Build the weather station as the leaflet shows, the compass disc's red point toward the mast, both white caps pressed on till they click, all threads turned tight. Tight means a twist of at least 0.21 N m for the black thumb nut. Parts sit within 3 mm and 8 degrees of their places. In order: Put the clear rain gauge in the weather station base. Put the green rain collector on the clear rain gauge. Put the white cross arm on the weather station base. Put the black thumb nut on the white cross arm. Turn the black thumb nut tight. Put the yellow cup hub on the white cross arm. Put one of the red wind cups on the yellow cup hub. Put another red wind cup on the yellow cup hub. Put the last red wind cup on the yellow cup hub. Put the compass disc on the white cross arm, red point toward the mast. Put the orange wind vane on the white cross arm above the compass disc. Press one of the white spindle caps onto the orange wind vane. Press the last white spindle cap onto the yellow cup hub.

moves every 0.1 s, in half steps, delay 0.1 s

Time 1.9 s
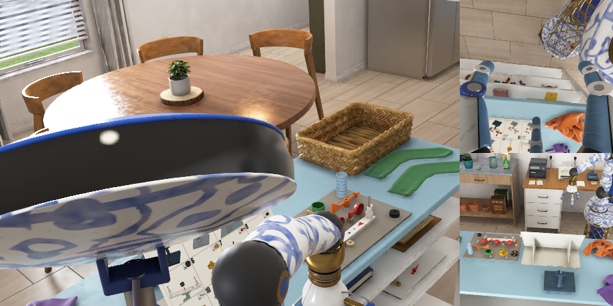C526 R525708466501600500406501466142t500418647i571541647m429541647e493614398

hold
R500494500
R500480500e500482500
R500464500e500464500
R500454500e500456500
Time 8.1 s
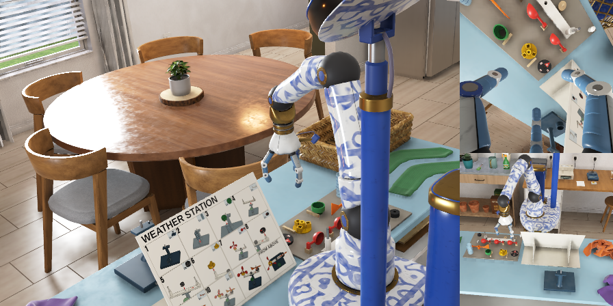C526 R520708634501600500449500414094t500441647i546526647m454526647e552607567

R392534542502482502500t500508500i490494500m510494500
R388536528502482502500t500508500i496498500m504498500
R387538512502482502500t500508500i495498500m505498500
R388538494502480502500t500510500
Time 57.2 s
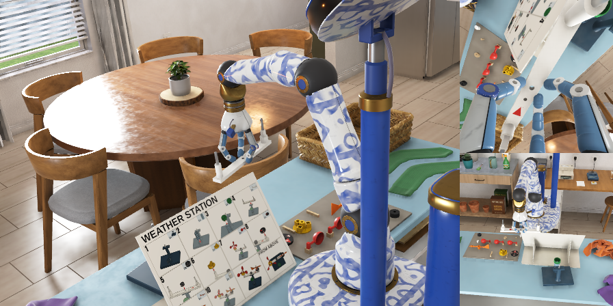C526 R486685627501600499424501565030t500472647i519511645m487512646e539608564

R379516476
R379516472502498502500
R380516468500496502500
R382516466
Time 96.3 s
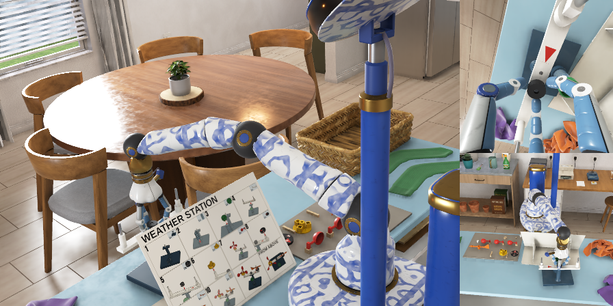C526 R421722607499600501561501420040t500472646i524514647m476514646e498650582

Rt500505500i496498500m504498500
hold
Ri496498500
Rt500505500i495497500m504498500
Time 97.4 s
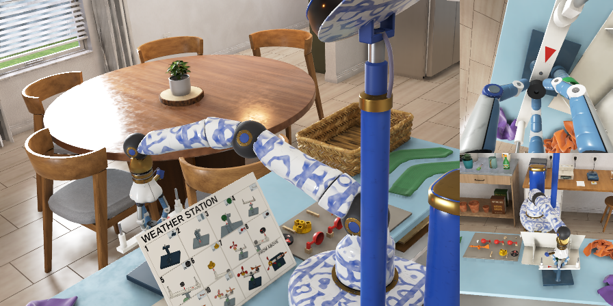C526 R421722607499600501560501420026t500479646i518510647m481511646e498650582

R500498498500574500500
R500498498500606500500t500512495
R500498500500616500500i483492491m514490492
R500498500500618500500
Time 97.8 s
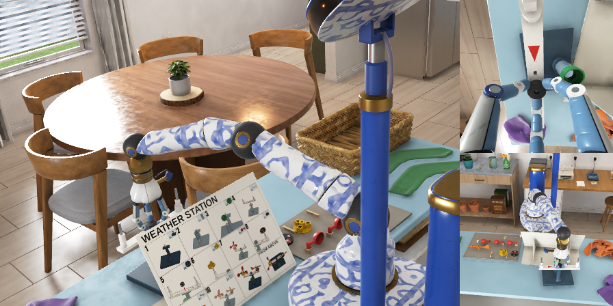C526 R421722607500600501517501401025t500480646i518509646m483511646e497650580

R500498500502618500500
R500498500500618500500
R498496500500620500500
R498496500500618500500t500513494i482494491m513489492
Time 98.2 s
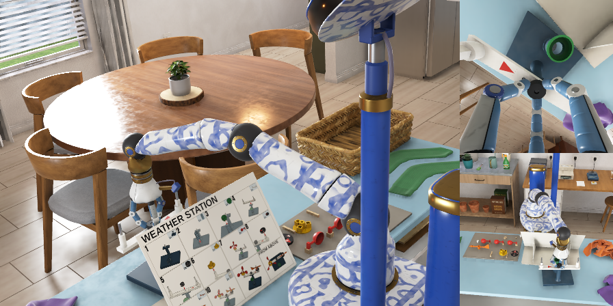C526 R421722607501600500433500425025t500480646i518509646m483511646e496650577

R500496500500618500500
R500496500500616500500
R500496502500616500500
R500496502502618500500
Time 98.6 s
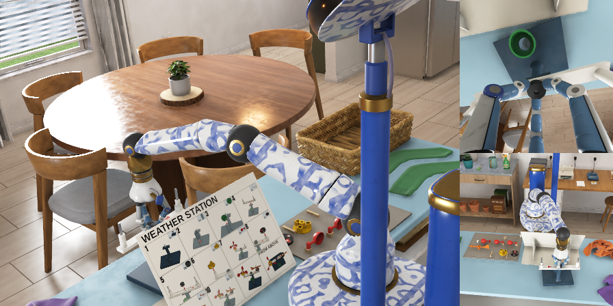C526 R421722607501600498400501505025t500480646i518509646m482510646e494650575

R500496502502620500500
R500496502500618502500
R500496502500618502500
R500496502500618500500
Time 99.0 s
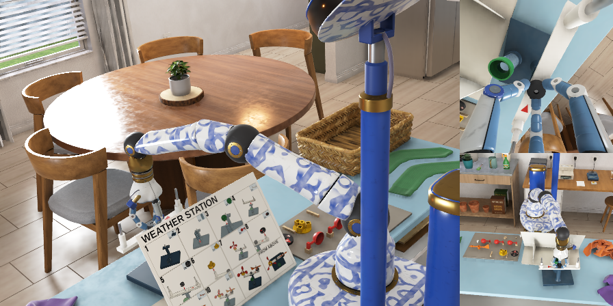C526 R421723607499600497442502581025t500480646i517509646m482510646e494648573

R500496502502618500500
R502494502502616500500
R502494500500616500500
R502494500500618500500
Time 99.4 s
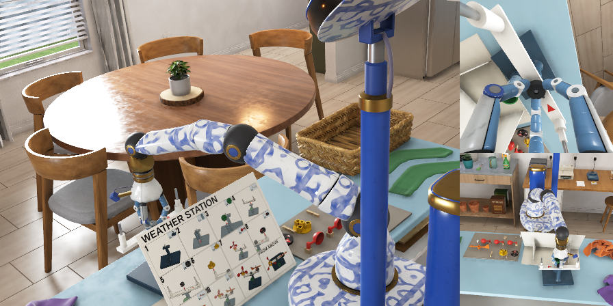C526 R421723607498600498527502596025t500479646i517510646m481510646e493647569

R502494500500618500500
R500494500502620500500
R500494498502620500500
R500494498500590500500
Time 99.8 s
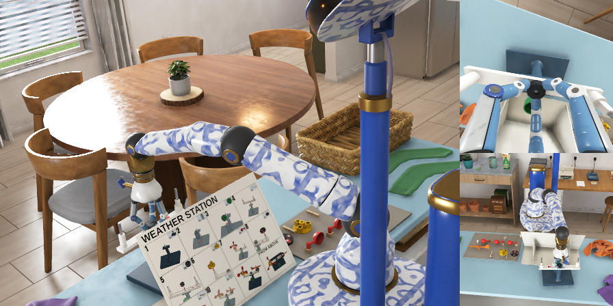C526 R421723607498600500592502539025t500480646i517510646m481510646e491647566

R500494498500542500500
hold
Ri485492492m516490492
R500494498500500500500
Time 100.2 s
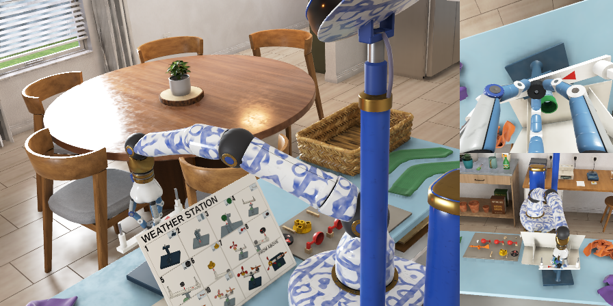C526 R421723607498600501600502498025t500480646i517510646m481510646e490647564

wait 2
Rt500506497i492496496m508495496
Rt500499500i499500500m500499500
Ri501500500m499500500
Rt500499500i501500500m498501500
Rt500498500i501501499
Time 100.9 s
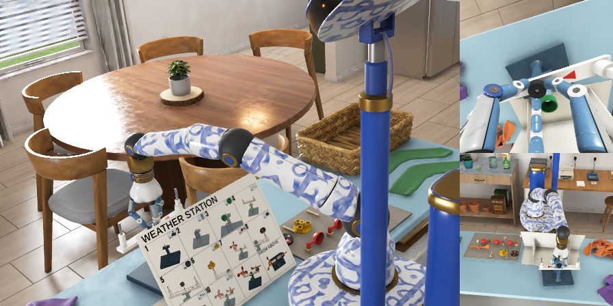C526 R420722607498600501600502498029t500479646i519512647m480511647e490647564

Rt500497500i501501499m498501500
Rt500495500i504503499m496502500
Ri504502500m497502500
Rt500497500
hold
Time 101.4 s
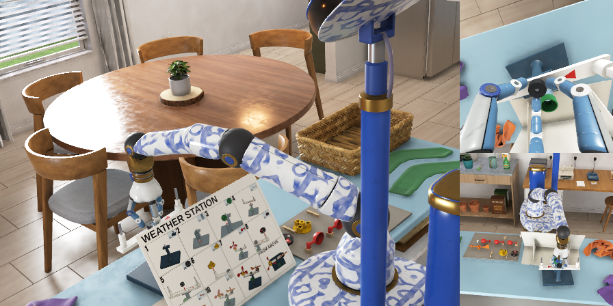C526 R420722607498600501600502498037t500474646i523514646m477513646e490647564

R502500500500474500500t500499500
R502500502500426500500
R500500502500392500500
R500500500500382500500
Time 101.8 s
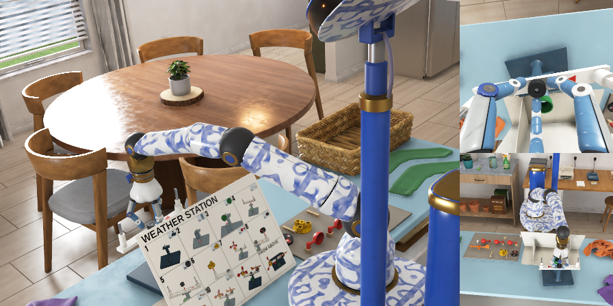C526 R421722607498600500597502524039t500472646i524514647m476514647e491646565

R502500500500384500500
R502498500500382500500
R500498500498384500500
R500500500498384500500
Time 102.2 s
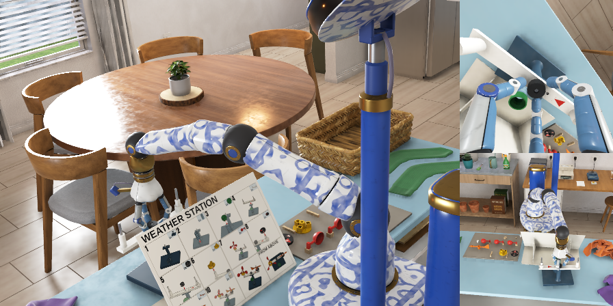C526 R421722607498600499541502591039t500472646i524514647m476514647e493646568

R500502500500382500500
R500500500500382500500
R502500500500382500500
R500500500500384500500
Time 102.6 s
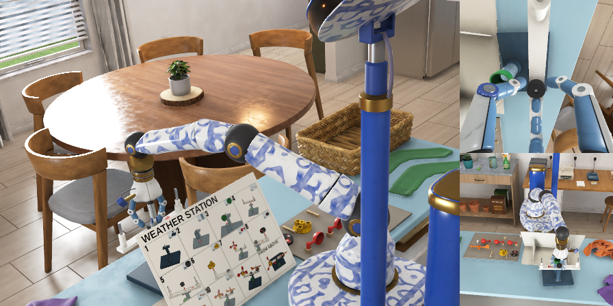C526 R421722607499600498455502589039t500472646i524514647m476514647e493648572

R500498500500384500500
R500500500500382500500
R500500500500382498500
R500500500500382498500
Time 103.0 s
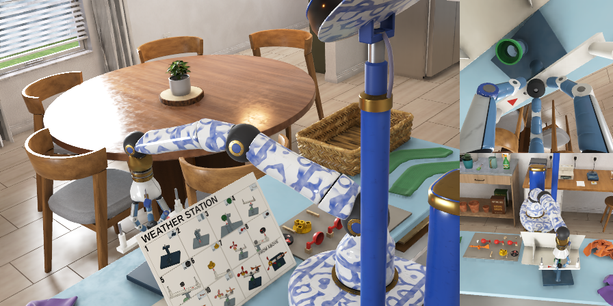C526 R421722607500600498402500521039t500472646i524514647m476514647e494649575

R500500500500382500500
R502498500498384500500
R502498500500382500500e507502518
R500500500500384500500
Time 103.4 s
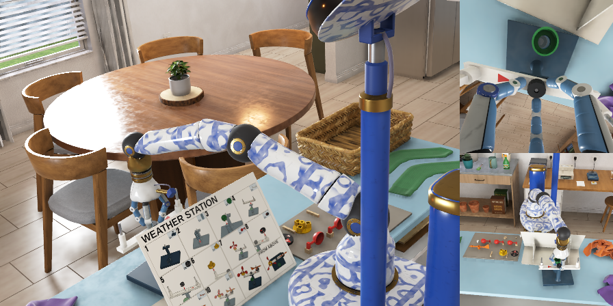C526 R421722607501600499423500436039t500472646i524514647m476514647e495650577

R500500500500384500500
R500502500500384500500
R502500500500384500500
R502500500500382500500
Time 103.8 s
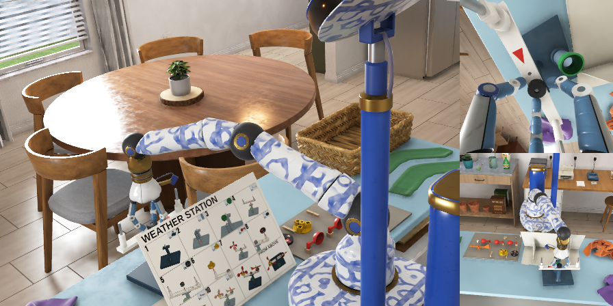C526 R421722607500600501501501400039t500472646i524514647m476514647e497650580

R500500500500410500500
R500500500500456500500
hold
R500498500
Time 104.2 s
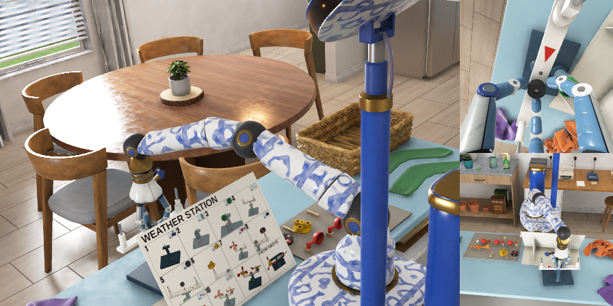C526 R421722607499600501560501420040t500472646i524514647m476514647e498650582

hold
Rt500505500i496497500m504498500
hold
Rt500505500i496497500m504498500
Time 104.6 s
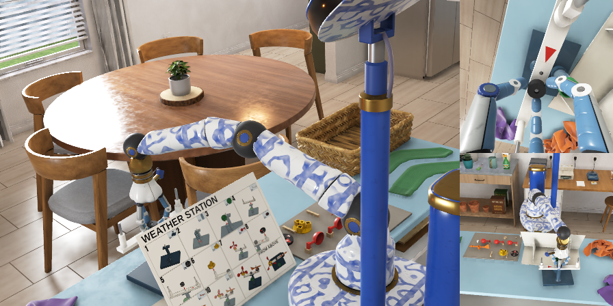C526 R421722607499600501560501420036t500474646i523513647m478513647e498650582

Rt500505500i495498500m504497500
Rt500505500i495498500m504497500
Rt500502500i498499500m504497500
Rt500504498i494497497m505497497
Rt500511495i486492492m514492492
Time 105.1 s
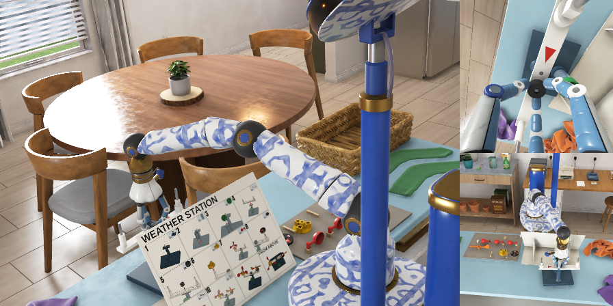C526 R421722607499600501560501420028t500479647i519511647m481511647e498650582

Rt500517491i478487487m521488487
Rt500518491i477487486m522487487
R500498500500526500500i478488487
R500498500500574500500
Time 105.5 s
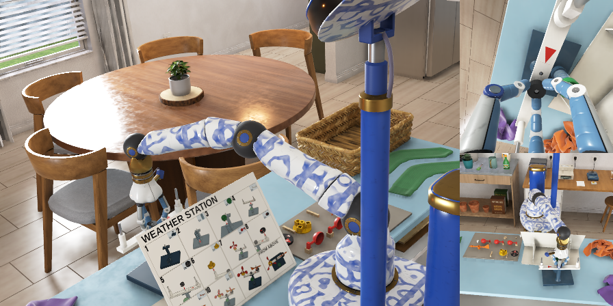C526 R421722607499600501558501419024t500480646i518509646m482511646e498650582

R500498500500608500500
R500498498500616500500
R500498498500618500500
R500496500500618500500
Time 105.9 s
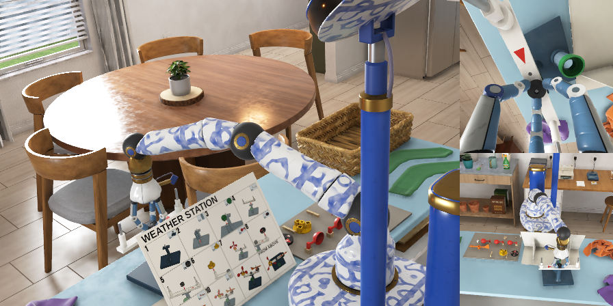C526 R421722607501600500483500401024t500481646i518509646m483511646e497650580

R500496500500618498500
R500496500500620498500
R500496500502616500500
R500496500502618500500i477490487
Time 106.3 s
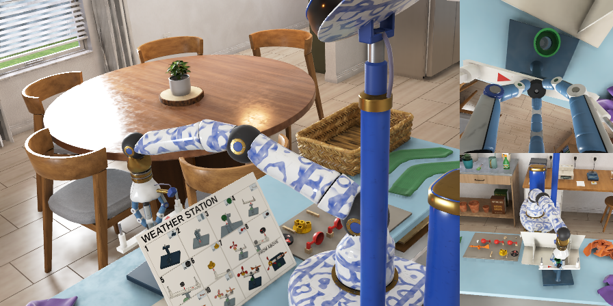C526 R421722607502600498413501451024t500480646i518509646m483511646e495651577

R500496500500618500500
R500496500500616500500
R500496500500618500500
R498496500500618500500
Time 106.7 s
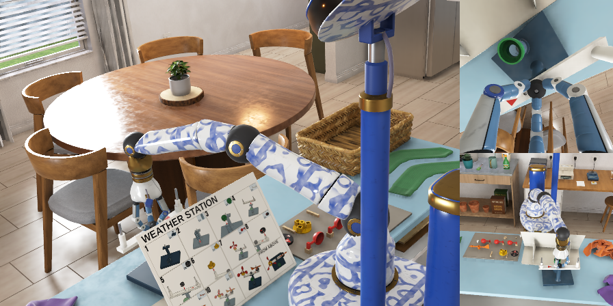C526 R421723607501600497407502538024t500480646i518509646m483511646e494650575

R500496500502618500500
R500496500502616500500
R500496500500618500500
R500494500500618500500
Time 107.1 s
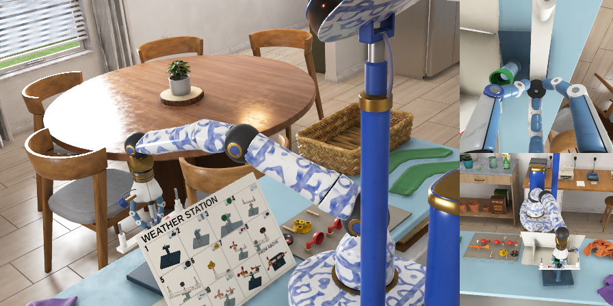C526 R421723607499600497461502592024t500480646i518509646m482510646e493648572

R500494500500616500500
R500494500502618500500i477491487m521486487
R500494500502618500500
R500494500500616500500
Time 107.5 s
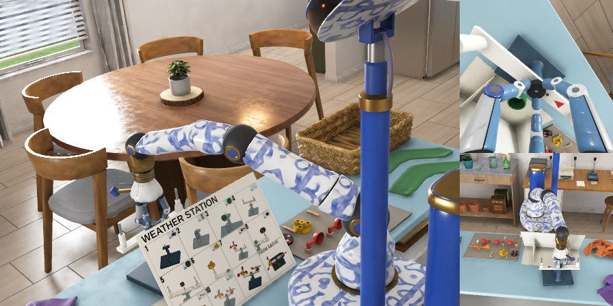C526 R421723607498600499557502582024t500481646i518509646m482511646e492647569

R500494500500620500500
R500494500500618500500t500516492i475494487m519482487
R500494500502592500500i473497487m517478486
R500494502502544500500i471500487m514475487
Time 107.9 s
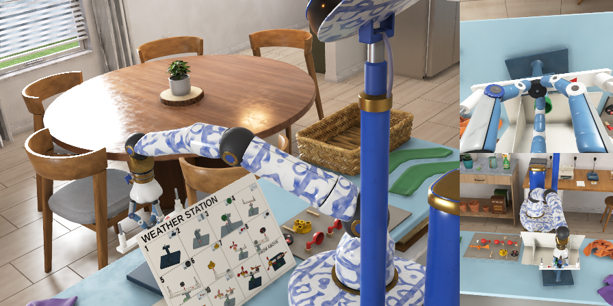C526 R420723607498600500599502510025t500482646i521504646m488517646e491647565

Ri470501486m512473486
R502494502500504500500i469502486m511472487
Ri469503486m511471486
Rt501516492i469503486m510470486
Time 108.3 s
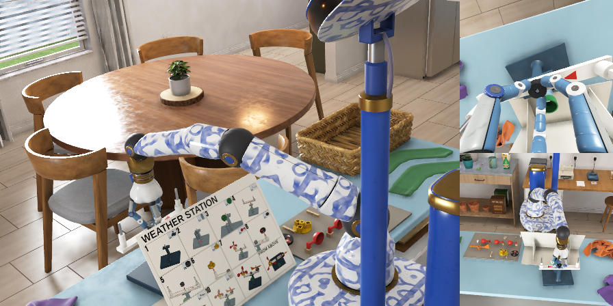C526 R420723607498600501600502499025t500481646i521505646m488517646e490647564

Rt500508496i484501494m509487493
Rt500501500i501498500m501501500
Rt500499500i502498500m500501500
Rt500499500i502499500m499500500
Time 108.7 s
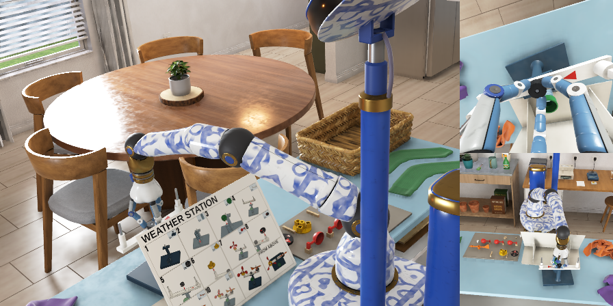C526 R420723607498600501600502499028t500480646i521507647m487519646e490647564

Rt500499499i502500499m498500499
Rt500498499i503501499m498500499
Rt500495500i503504500m494499500
Ri501506501m492496501
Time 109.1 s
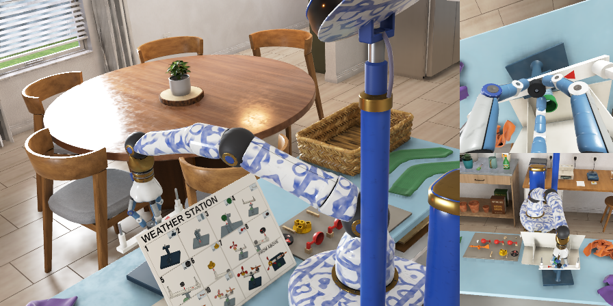C526 R421722607498600501600502498032t500477646i524506646m485519645e490647564

Rm493496501
Ri499504500m496496500
Rm498498500
hold
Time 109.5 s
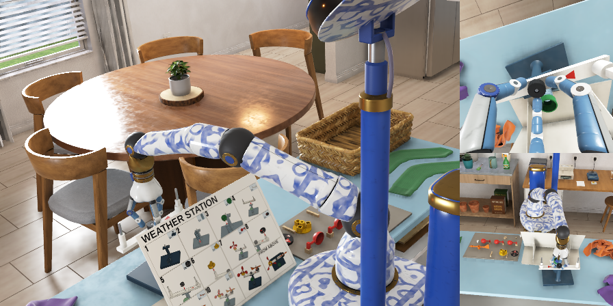C526 R421722607498600501600502498037t500473646i524512646m477514646e490647564

Ri500501500
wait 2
R500478500t500498500i501501500m498500500
R500454500
R504430500
R510412507
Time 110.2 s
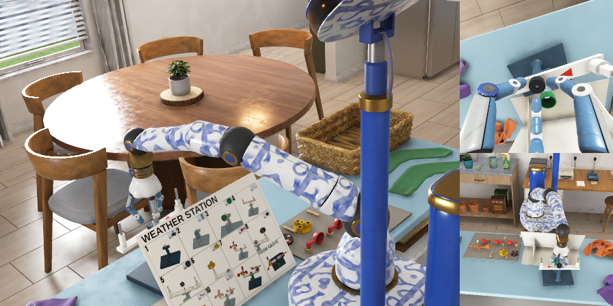C526 R421717607498600501600502498040t500472646i524514646m476514646e491646564

R527402523500498500500
R546408542
R569440564498498498500
R586480579
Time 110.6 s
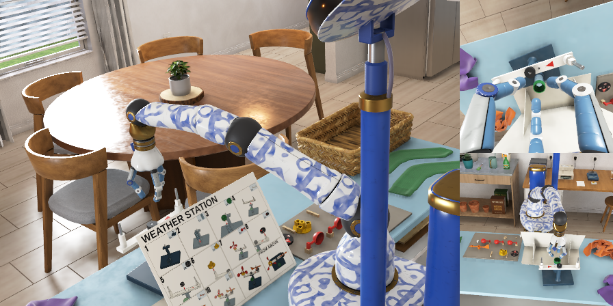C526 R424700611497600501600503499041t500471646i524514646m475514646e496640567

R590516583
R590538581500498500500
R590548577
R592550571500498498500
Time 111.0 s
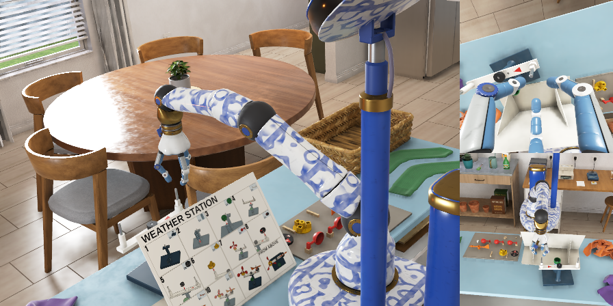C526 R445699630498600500600502501041t500471646i524514646m475514646e504633573

R599554561
R601554551e541480524
R606554538
R609554524500498500500
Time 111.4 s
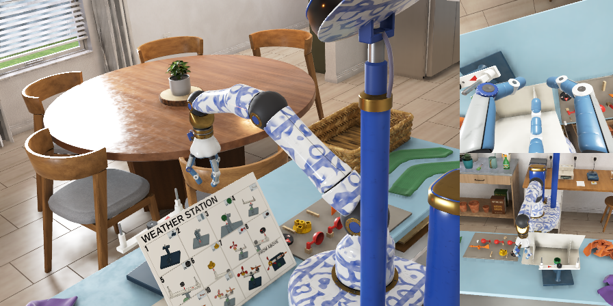C526 R463709642499600500600501502041t500471646i524514646m475514646e512630579

R614554510
R614552498
R615550488
R613550480498498498500
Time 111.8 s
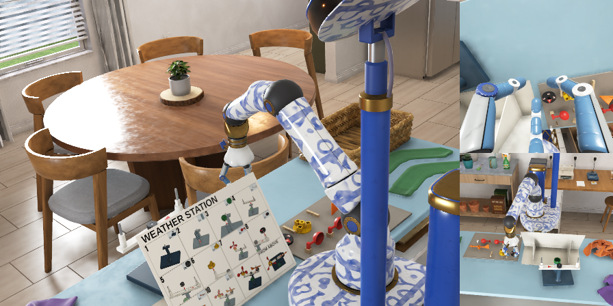C526 R491723647498600500600502503041t500471646i524514646m475514646e522624580

R613552476
R611552478
R605552477
R595550479500498498500
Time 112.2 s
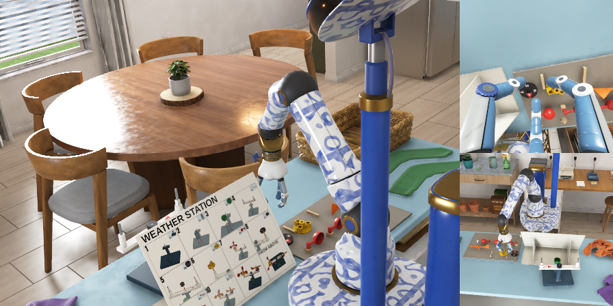C526 R515735642499600499600501504041t500471646i524514646m475514646e531620581

R569544484
R542534492
R518518497
hold
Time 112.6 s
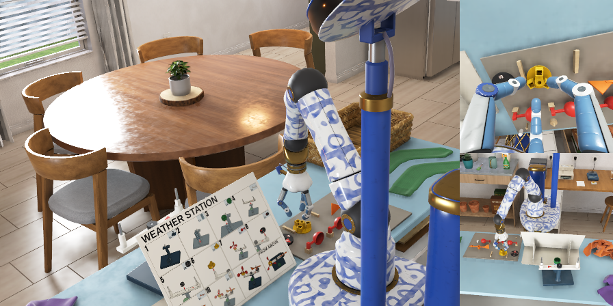C526 R531744639499600499600501505041t500471646i524514646m475514646e536621585

hold
hold
R502516500500498500500t500501500i499500500m502500500
R504532500502496500500t500503499i496498499m504498499
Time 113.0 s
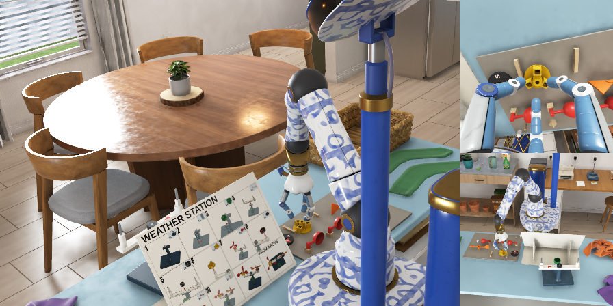C526 R532745639500600499600500505041t500471646i524514646m475514646e536621585

R502534500t500501500i499500500m501500500
R502528500t500503499i495497498m504497498
R502522500t500500501i501500501m499500501
R500516500t500502499i496498499m503498499
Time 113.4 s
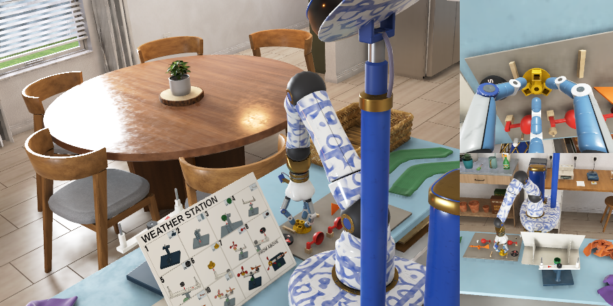C526 R532751639500600500600500506037t500473646i522513646m477513646e535624589

Rt500499501i503501501m498501501
hold
hold
R500500500t500504501i497498501m503499501
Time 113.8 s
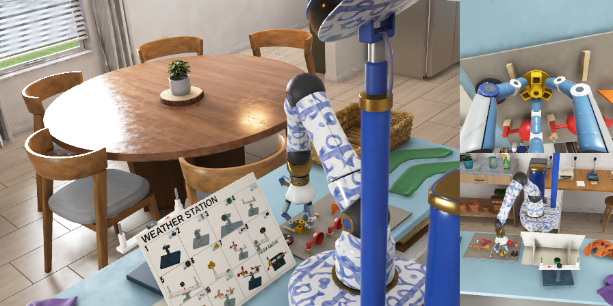C526 R532754639500600500600500506036t500474646i522513646m478513646e535625590

Rt500505500i496498500
Rt500506500m504498500
Rt500506500i495498500m505497500
Rt500505500i496498500m505497500
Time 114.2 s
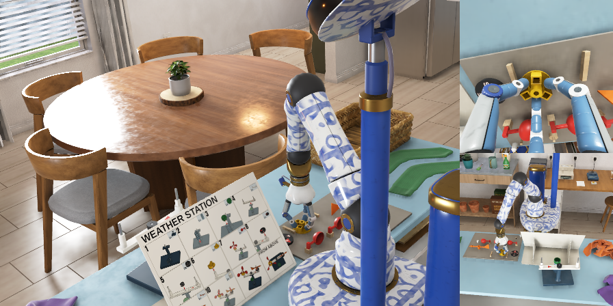C526 R532754639499600500600501506029t500478647i520511647m480512647e535625590

Rt500506500i496498500
Rt500506500i495497500m505497500
Rt500503500m505497500
Rt500503498i497498498m503498498
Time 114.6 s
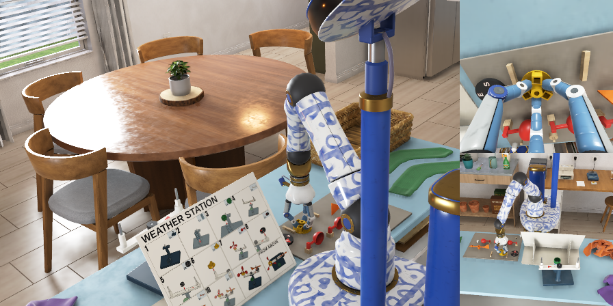C526 R532754639499600500600501506019t500484647i516509647m484509647e535625590

Rt500507496i493495495m508495495
Rt500511494i488493493m512492492
Rt500511494i487492493m513492492
Rt500511495
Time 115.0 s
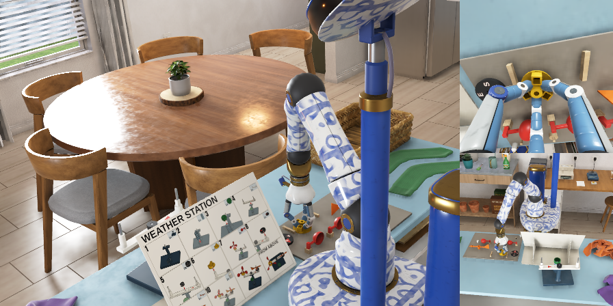C526 R532754639499600500600501506016t500485647i514509646m486508646e535625590

hold
hold
R500478500
R498454500
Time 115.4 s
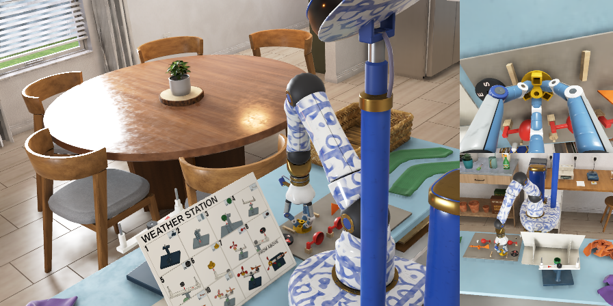C526 R532754639499600500600501506014t500486646i513508646m487508646e535625590

R488434501
R476422505
R457412510
R441406515
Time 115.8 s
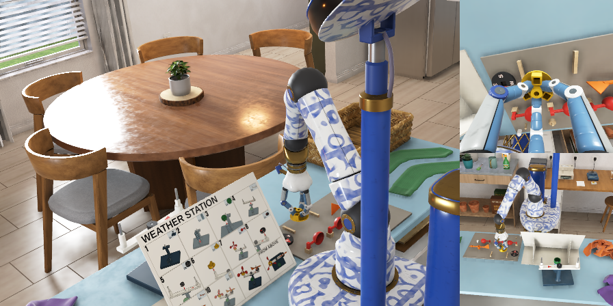C526 R530741639499600501600501507014t500486646i513508646m487508646e536619583

R427406518
R423410516498500500500
R421408508
R424406496
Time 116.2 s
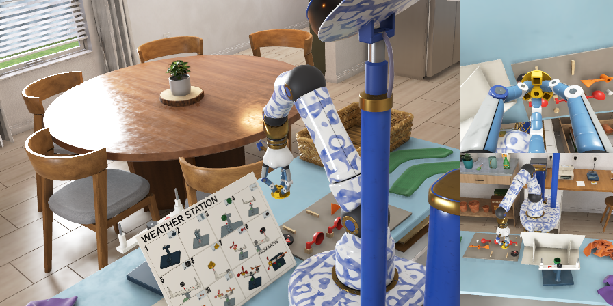C526 R517723642500600500600500507014t500486646i513508646m487508646e533615575

R427408482
R429408472
R434410458
R439412449
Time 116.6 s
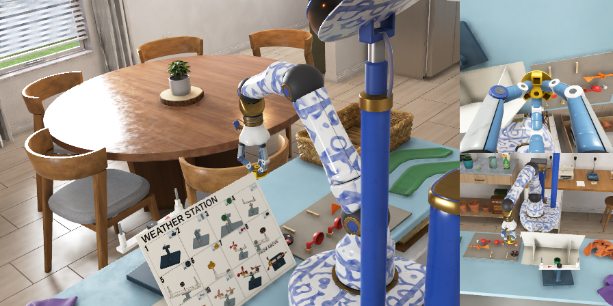C526 R499700639500600500600500507014t500486646i513508646m487508646e531612568

R443416445
R449430449
R460454462
R471478472
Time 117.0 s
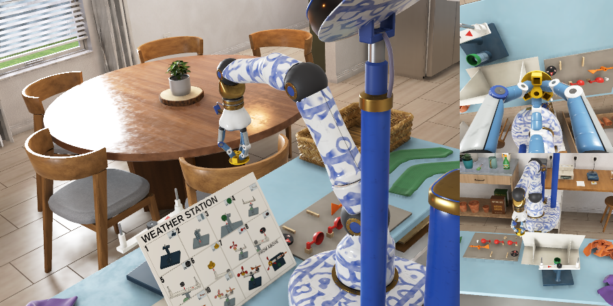C526 R486682628500600501600500507014t500486646i513508646m487508646e532609560

R487492485
hold
R500500500
hold
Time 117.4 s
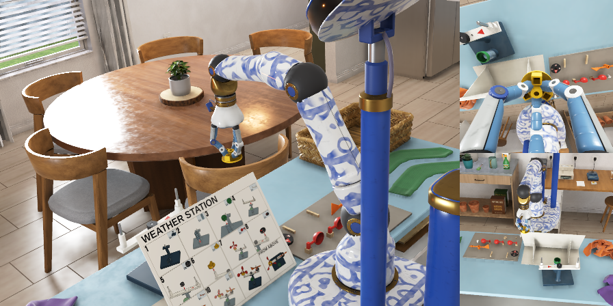C526 R483679624500600500600500507014t500486646i513508646m487508646e532609559

hold
B500506500
B501517500
B503528500
